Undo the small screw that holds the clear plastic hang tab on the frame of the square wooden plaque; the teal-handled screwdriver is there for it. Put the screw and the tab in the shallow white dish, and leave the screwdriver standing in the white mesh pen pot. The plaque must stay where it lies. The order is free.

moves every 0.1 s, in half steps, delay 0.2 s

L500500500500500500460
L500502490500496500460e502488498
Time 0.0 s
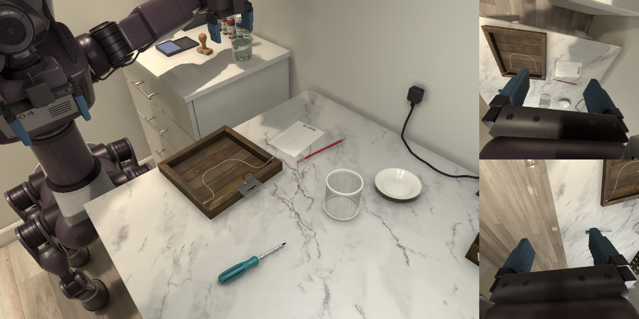C541 R407589379500600499582500558094e348582330 L484599489500600500581500559094e460592562

L498506474500490500460e507478492
L495512450500482500500e521472477
L496516425500474500463
L496520409500466500500
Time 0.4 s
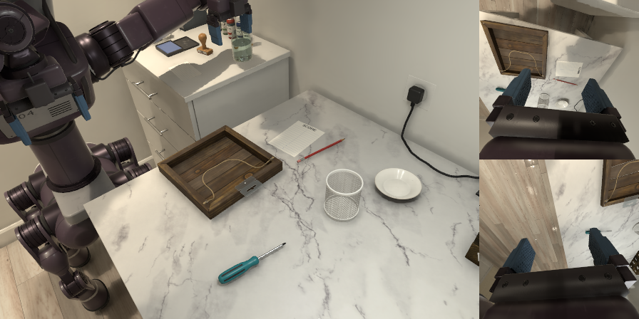C541 R407589379500600499582500558094e348581331 L483600485500600500578500563081e461589561

L494522401500462500500
L493522395500462500500
L493522393498462500500
L493522395498460500500
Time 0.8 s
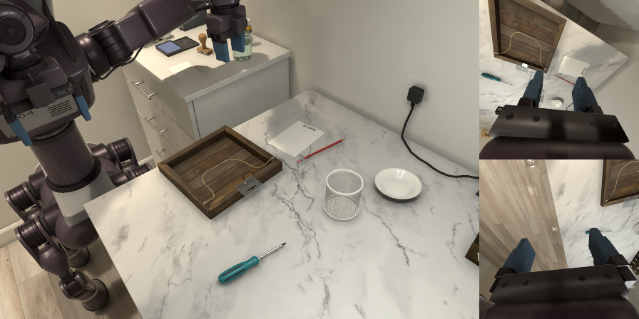C541 R407589379500600499582500558094e347581331 L483604466500600501559499581052e471582549

L495522395500460500500
L495522393500460500500
L493524393498460498500
L494522399498462498500
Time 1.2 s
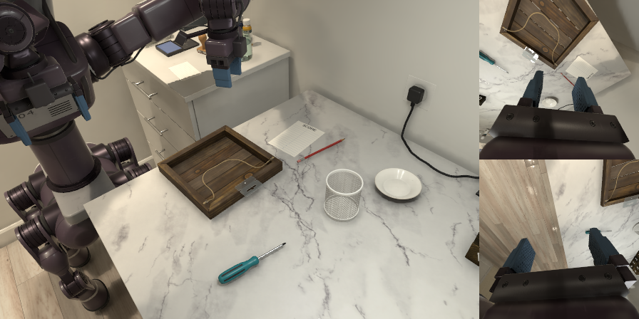C541 R407589379500600499582500558094e347581331 L482609443499600501533499594052e481576530

L495520405498466500500e516490408
L495516421498472500500e512496424
L498512443500480498500e507500447
L499504469500488498500
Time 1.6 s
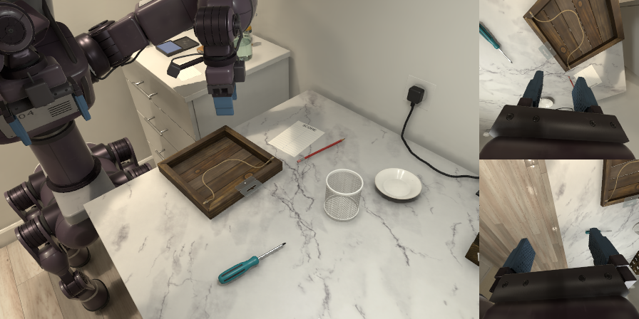C541 R407589379500600499582500558094e348582331 L480614421499600500507500600052e486572509

hold
L500502498
hold
hold
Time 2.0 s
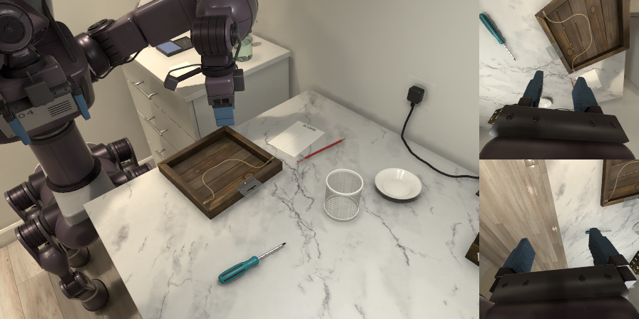C541 R407589379500600499582500558094e347581331 L480614416500600500499500600052e487571501

hold
L502498502
L505500503500498500500
L507500505500496500500
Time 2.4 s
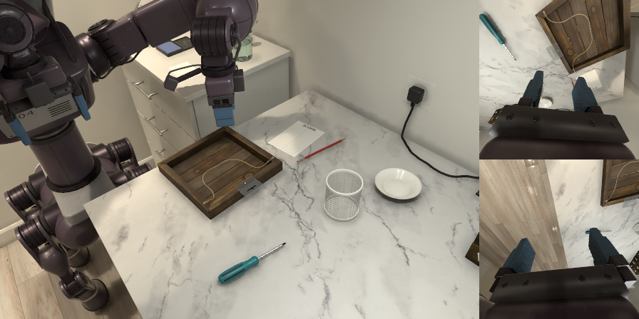C541 R407589379500600499582500558094e347581331 L480614416500600500499500600052e487571501

L508498507500496498500
L512496508500494498500
L515496511502494498500
L517496513502494498500
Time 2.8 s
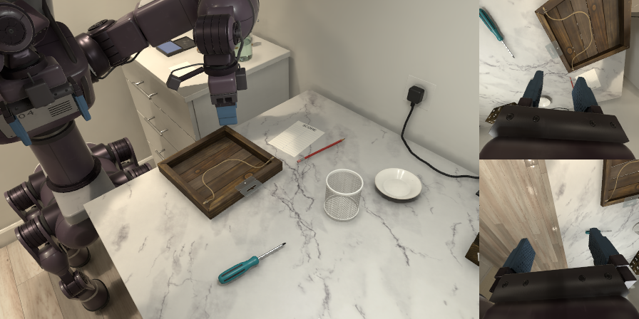C541 R407589379500600499582500558094e347581331 L482614417501600500497500600052e487571502

L518496515502492498500
L520496516500490498500e497494515
L522496518499490496500e498494517
L523496520501488496500e498496519
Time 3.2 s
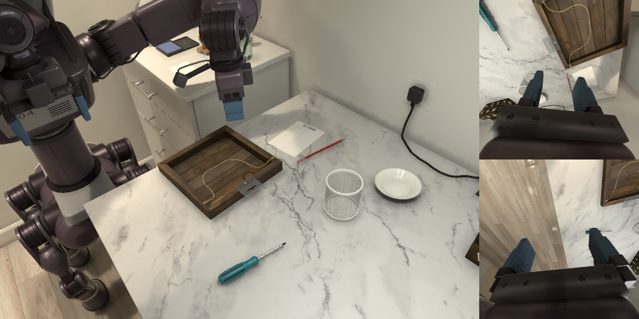C541 R407589379500600499582500558094e347581331 L485613420502600501491499600052e487572504

L525498521502488498500e498500519
L528498523500488498500e499502523
L526498527500486498500e495504526
L527498529500484498500e495504524
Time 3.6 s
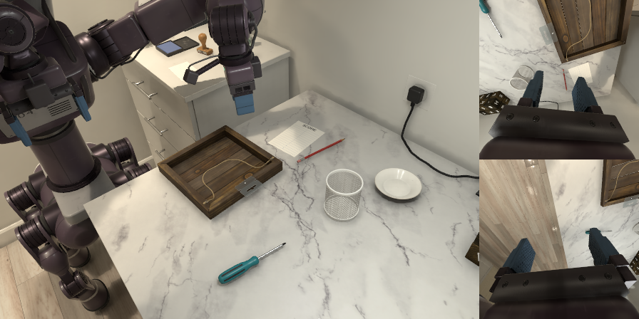C541 R407589379500600499582500558094e347581331 L491613424504600501482499598052e486571508

L529500528502484498500
L531502530502484498500
L529504530500484500500
L528508533498484500500e498516527
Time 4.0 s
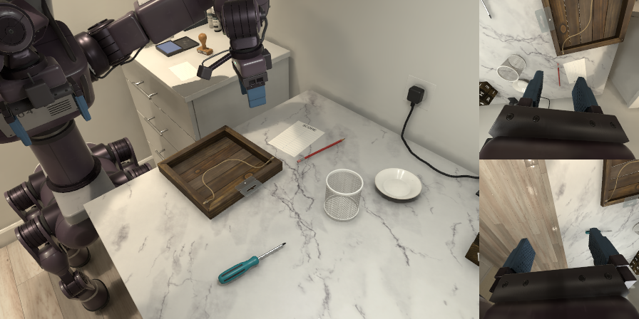C541 R407589379500600499582500558094e347581331 L497613430506600502471499596052e485572514

L527510531498484500500e500520527
L527514531500482502500e499516525
L525514529499482504500e497512523
L521516530499484504500e497512523
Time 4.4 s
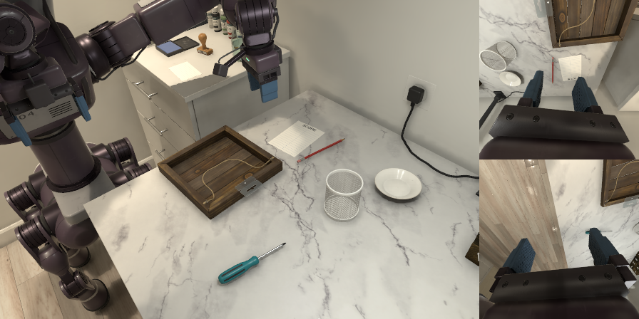C541 R407590379500600499582500558094e348582330 L503615437505600502459500591052e485575519

L523524528499484504500e498516521
L521530522499484506500e502520516
L516530519499484506500e503526514
Re500500502 L512530518500484508500e512566510
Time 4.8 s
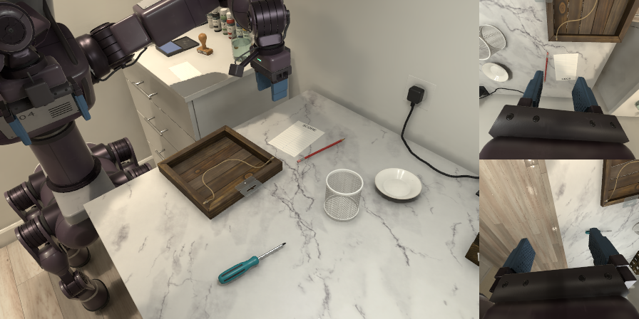C541 R407589379500600499582500558094e348582330 L508619443501600502448499585052e484578524

L511536514500486508500e516574507
L510550506501486512500e518576498
Re498498498 L506566499502486516500e517582492
L502566491502486516500e514578489
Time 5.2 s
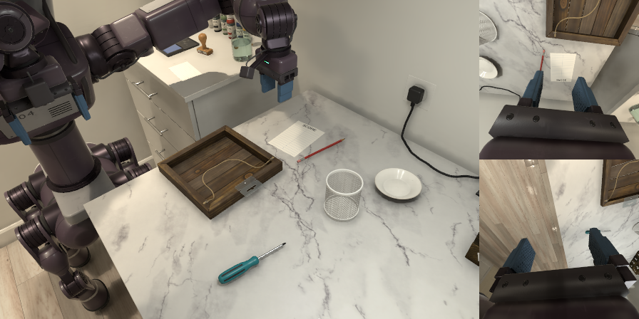C541 R407589379500600499582500558094e348582331 L510624447497600501441497580052e484584527

L497556486501488514500e513564483
L492546483500492510500e510550481
L489544478502496510500e508544482
L488546472502498510500e510546473
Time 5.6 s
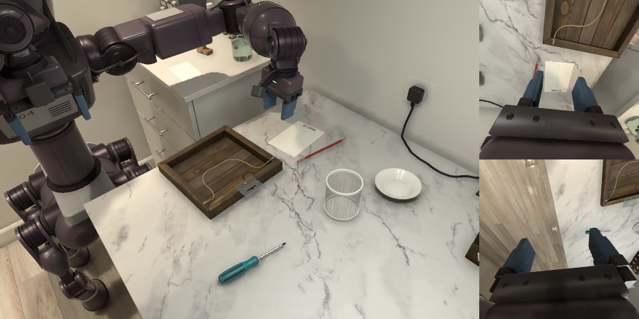C541 R407589379500600499582500558094e348581331 L510636444486599501435490575052e487599525

L486540466502498510500e511542467
L482540463502498510500
L482538455502500508500
L481538451499500506500
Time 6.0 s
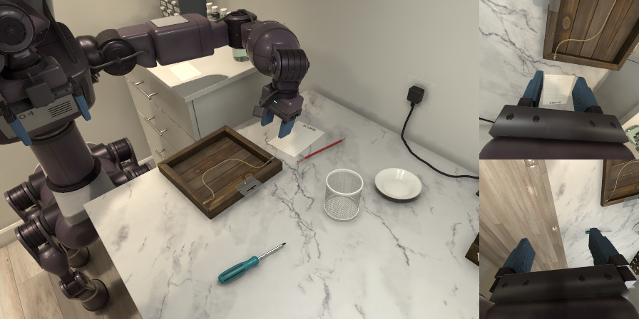C541 R407589379500600499582500558094e348582330 L506646437478598503434483574052e489608519

L482534445499500506500e508532453
L481534441499502504500e509526447
L482530436498502502500e508526445
L481530433498502502500e507526441
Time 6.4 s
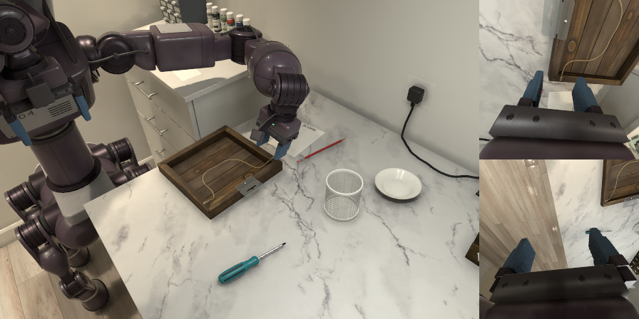C541 R407589379500600499582500558094e347581330 L502654426473596504436480574052e491616509

L482526428498504500500e506520437
L480520427496504499500e505516438
L480516427495504497500e502512436
L480516427497504497500e500508434
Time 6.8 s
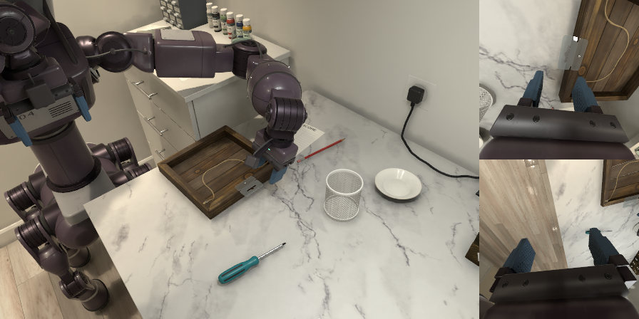C541 R407589379500600499582500558094e348582330 L498660411472596503438480576052e493622496

L478512427497504497500e500504434
L476508430497506495500e498500435
L477504431499506494500e496496437
L475500434498506492500e497492439
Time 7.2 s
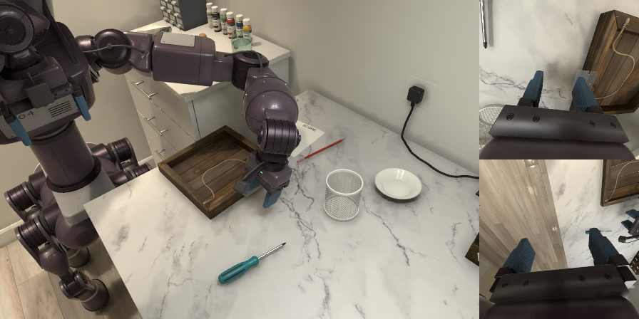C541 R407589379500600499582500558094e348581330 L493663395475597502440483578052e493624482

L475500436498506492500e495490442
L476498440498506492500e492488444
L479492443496506491500e491484449
L478490448496506491500e492484453
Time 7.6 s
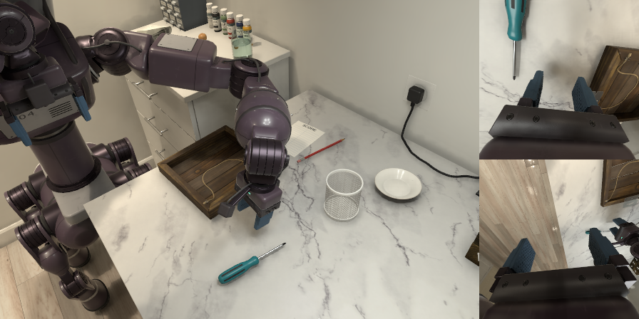C541 R407589379500600499582500558094e348582330 L488663380480598503443486581052e492622468

L479494451498504490500e492484453
L482494455500504490500e492484457
L483488459498504490500e491482459
L485486462498504492500e490482465
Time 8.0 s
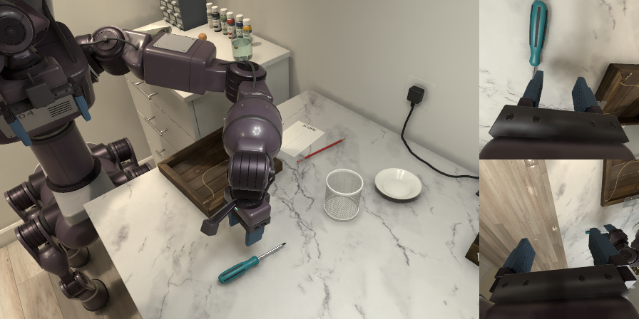C541 R407589379500600499582500558094e347581331 L483662369488599502446492584052e491619457

L486490466498504492500e491482467
L487494470498504492500e492486471
L488492474498504492500e492486475
L491488477499504494500e493486479
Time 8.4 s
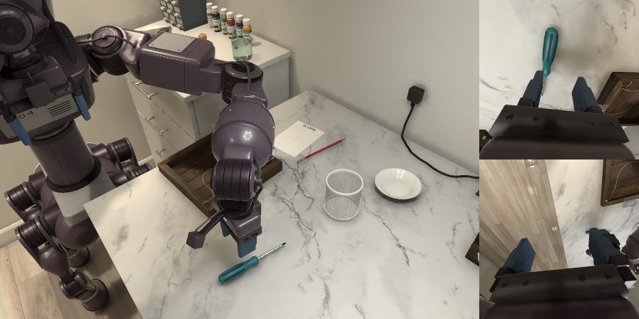C541 R407589379500600499582500558094e347581331 L480659361494600501448496585052e489615449

L494490481499502494500e494488483
L495496485e495492487
L495496489500502498500
L496496493500502498500
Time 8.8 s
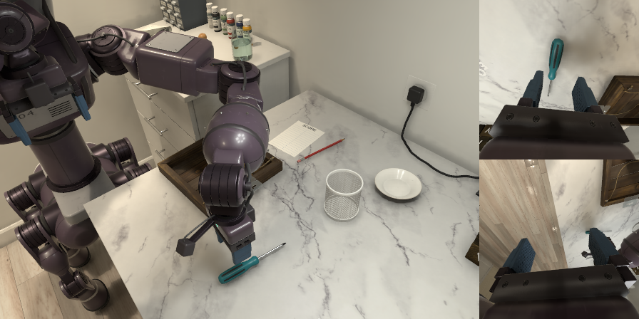C541 R407589379500600499582500558094e347581331 L478657357499600500450499586052e487612444

hold
hold
L497514497500500500494
L494530493
